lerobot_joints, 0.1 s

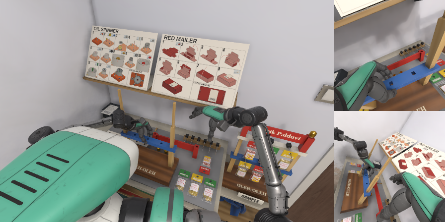R joints 28 82 29 114 118 -83 -4, 385 -297 388, 18 28 -94, 73 61 32, 96, tips 15 -12 123, 21 106 124, 4 106 125, -13 107 122, -28 104 102. L joints 93 32 -72 113 64 -75 72, 477 -55 198, -9 -31 -95, -97 25 1, 28, tips 15 -22 124, 24 -65 126, 6 -66 126, -10 -43 56, -22 -41 51. Torso joints 230. Base. Camera -146 -213 841, 80 8 -59, 12 -99 3
{"right_j1.pos": 27.9, "right_j2.pos": 82.1, "right_j3.pos": 29.0, "right_j4.pos": 114.4, "right_j5.pos": 118.5, "right_j6.pos": -82.6, "right_j7.pos": -3.6, "right_grip.pos": 100, "right_thumb_x.pos": 15.0, "right_thumb_y.pos": -12.1, "right_thumb_z.pos": 123.1, "right_index_x.pos": 21.1, "right_index_y.pos": 105.7, "right_index_z.pos": 124.2, "right_middle_x.pos": 4.0, "right_middle_y.pos": 106.3, "right_middle_z.pos": 125.3, "right_ring_x.pos": -12.5, "right_ring_y.pos": 106.7, "right_ring_z.pos": 121.6, "right_little_x.pos": -28.1, "right_little_y.pos": 104.4, "right_little_z.pos": 102.2, "left_j1.pos": 92.5, "left_j2.pos": 31.7, "left_j3.pos": -72.1, "left_j4.pos": 112.5, "left_j5.pos": 64.3, "left_j6.pos": -75.3, "left_j7.pos": 71.9, "left_grip.pos": 30, "left_thumb_x.pos": 15.1, "left_thumb_y.pos": -22.1, "left_thumb_z.pos": 124.4, "left_index_x.pos": 23.5, "left_index_y.pos": -65.4, "left_index_z.pos": 125.6, "left_middle_x.pos": 6.3, "left_middle_y.pos": -65.8, "left_middle_z.pos": 125.6, "left_ring_x.pos": -10.3, "left_ring_y.pos": -42.8, "left_ring_z.pos": 56.3, "left_little_x.pos": -21.8, "left_little_y.pos": -41.5, "left_little_z.pos": 51.3, "t1.pos": 229.6, "forward.pos": 0.0, "left.pos": 0.0, "turn_left.pos": 0.0}

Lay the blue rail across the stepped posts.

{"right_j1.pos": 27.9, "right_j2.pos": 82.1, "right_j3.pos": 29.0, "right_j4.pos": 114.4, "right_j5.pos": 118.5, "right_j6.pos": -82.6, "right_j7.pos": -3.6, "right_grip.pos": 100, "right_thumb_x.pos": 14.9, "right_thumb_y.pos": -12.0, "right_thumb_z.pos": 123.1, "right_index_x.pos": 21.1, "right_index_y.pos": 105.6, "right_index_z.pos": 124.2, "right_middle_x.pos": 3.9, "right_middle_y.pos": 106.3, "right_middle_z.pos": 125.3, "right_ring_x.pos": -12.6, "right_ring_y.pos": 106.7, "right_ring_z.pos": 121.6, "right_little_x.pos": -28.2, "right_little_y.pos": 104.3, "right_little_z.pos": 102.2, "left_j1.pos": 92.4, "left_j2.pos": 31.7, "left_j3.pos": -72.1, "left_j4.pos": 112.5, "left_j5.pos": 64.3, "left_j6.pos": -75.2, "left_j7.pos": 71.9, "left_grip.pos": 16, "left_thumb_x.pos": 15.1, "left_thumb_y.pos": -21.2, "left_thumb_z.pos": 124.4, "left_index_x.pos": 23.5, "left_index_y.pos": -66.3, "left_index_z.pos": 125.7, "left_middle_x.pos": 6.3, "left_middle_y.pos": -66.8, "left_middle_z.pos": 125.6, "left_ring_x.pos": -10.6, "left_ring_y.pos": -42.3, "left_ring_z.pos": 55.7, "left_little_x.pos": -21.0, "left_little_y.pos": -40.6, "left_little_z.pos": 52.1, "t1.pos": 229.6, "forward.pos": 0.1, "left.pos": 0.2, "turn_left.pos": 0.0}
